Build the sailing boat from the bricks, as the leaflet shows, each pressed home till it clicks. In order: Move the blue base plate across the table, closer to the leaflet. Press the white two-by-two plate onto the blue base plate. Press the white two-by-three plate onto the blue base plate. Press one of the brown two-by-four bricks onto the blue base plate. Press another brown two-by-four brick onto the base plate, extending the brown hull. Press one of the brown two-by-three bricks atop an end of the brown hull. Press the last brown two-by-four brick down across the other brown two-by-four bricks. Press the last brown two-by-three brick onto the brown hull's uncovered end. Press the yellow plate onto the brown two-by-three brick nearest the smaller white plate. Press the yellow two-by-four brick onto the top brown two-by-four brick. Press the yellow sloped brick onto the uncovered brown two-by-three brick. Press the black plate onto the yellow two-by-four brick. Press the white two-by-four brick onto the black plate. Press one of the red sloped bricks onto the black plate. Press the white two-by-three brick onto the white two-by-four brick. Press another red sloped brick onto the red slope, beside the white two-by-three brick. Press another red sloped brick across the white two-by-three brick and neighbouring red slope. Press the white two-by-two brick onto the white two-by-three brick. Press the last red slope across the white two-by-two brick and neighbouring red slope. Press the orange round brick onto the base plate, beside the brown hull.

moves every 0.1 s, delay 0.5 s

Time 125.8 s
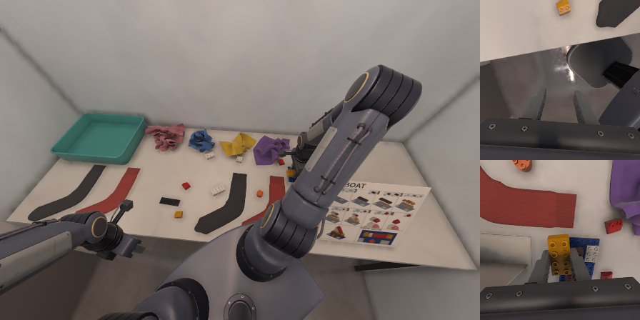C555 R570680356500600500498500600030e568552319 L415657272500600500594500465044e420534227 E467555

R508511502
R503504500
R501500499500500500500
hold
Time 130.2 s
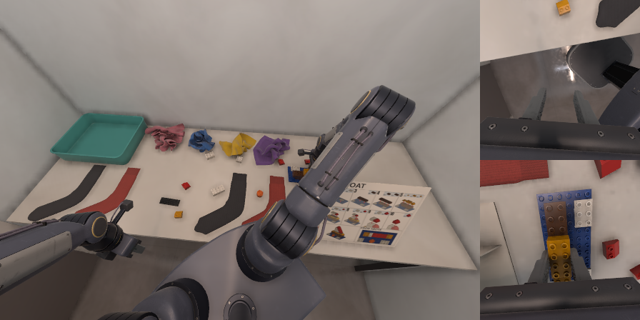C555 R590692362500600500510500599031e578565325 L415657272500600500594500465044e420534227 E467555

R499503499
R500498499
hold
R499498499500500500500
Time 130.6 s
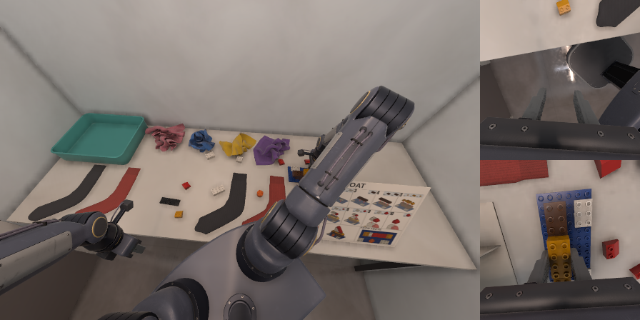C555 R590693362501600501511499599031e579566327 L415657272500600500594500465044e421534228 E467555

R499498499
hold
hold
hold
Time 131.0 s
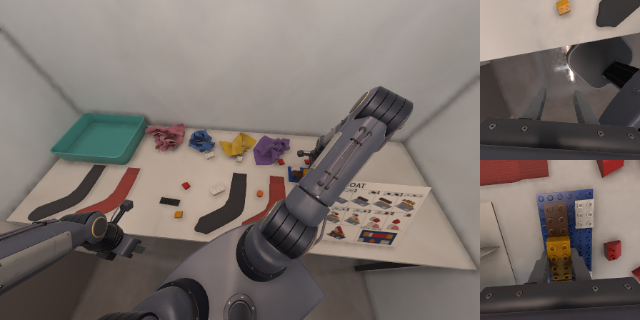C555 R590693362501600500510500599031e578565326 L415657272500600500594500465044e420534227 E467555

R500501499499500498500
R500504499499500497500
R499507498499500497500
R499511497
R499512497
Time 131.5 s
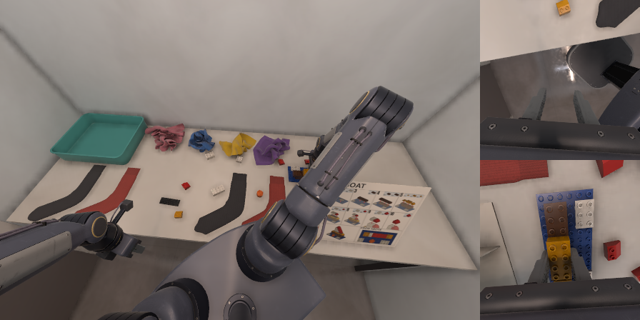C555 R590693362501600500510500599031e578565326 L415657272500600500594500465044e420534227 E467555

R499511497499501501500
R500504497
R500500498
R500499498
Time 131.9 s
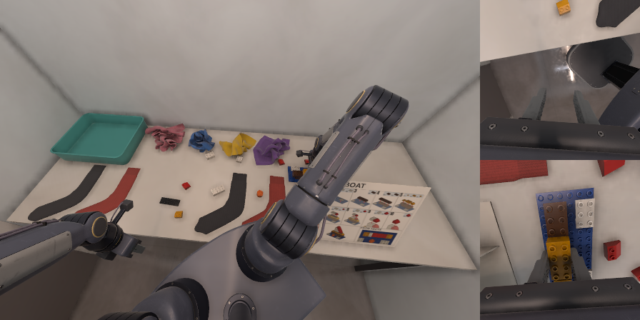C555 R590694362504600499510500599031e577566328 L415657272500600500594500465044e420534228 E467555

hold
hold
hold
R500499499500500500512
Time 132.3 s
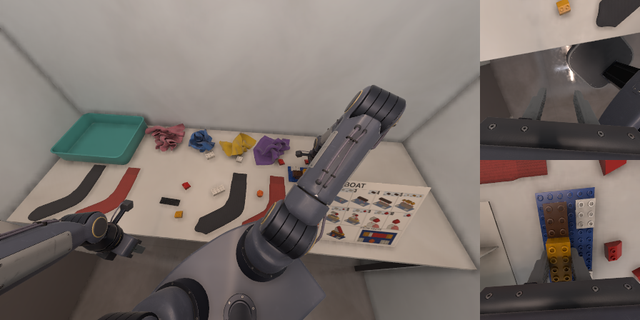C555 R590694362504600499511500599031e577566328 L415657272500600500594500465044e420534228 E467555

hold
hold
hold
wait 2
R500490499
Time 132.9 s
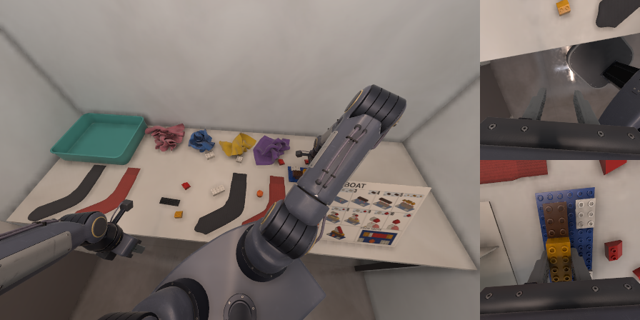C555 R590694362504600499511501599031e576566328 L415657272500600500594500465044e420534227 E467555

R500475499
R499472498
R500484499501500503500
R500496499501500504500
hold
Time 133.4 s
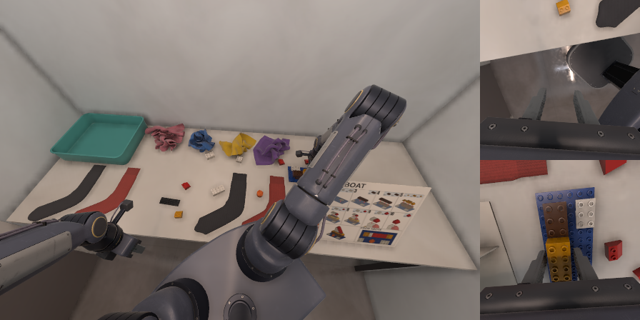C555 R590694362504600498511501599043e576565327 L415657272500600500594500465044e420534227 E467555

hold
hold
R500499499500500500470
hold
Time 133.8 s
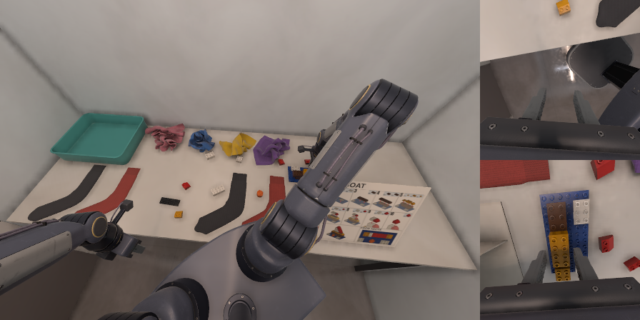C555 R590685362501600499511500599043e576560322 L415657272500600500594500465044e420534228 E467555

hold
hold
hold
hold
hold
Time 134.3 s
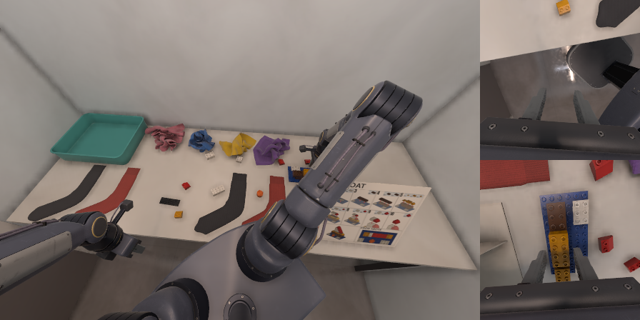C555 R590685362501600499511501599043e576560322 L415657272500600500594500465044e420534227 E467555

R499502499
R499505499
R499507498
R499508497
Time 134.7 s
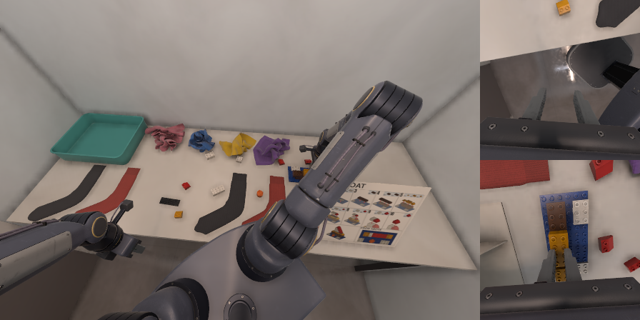C555 R590685362501600499511501599013e576560322 L415657272500600500594500465044e420534227 E467555

R499511497
R499513497500501501500
hold
R499510497
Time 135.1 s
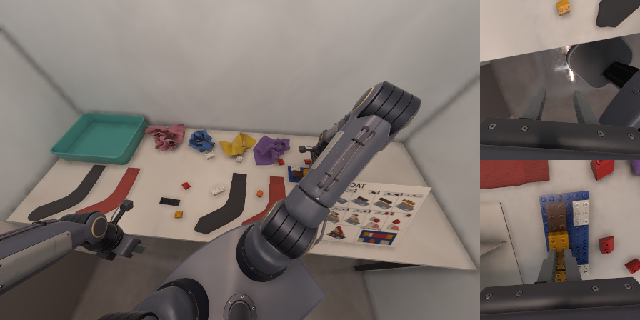C555 R590687362501600500511500599013e577561323 L415657272500600500594500465044e420534227 E467555

R499504498
R500498498500500500500
R500494499
R500492499
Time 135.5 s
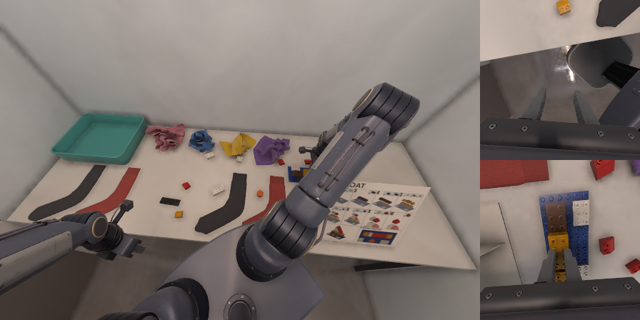C555 R590687363500600500511500599013e578562324 L415657272500600500594500465044e421534228 E467555

R499494499
hold
hold
hold
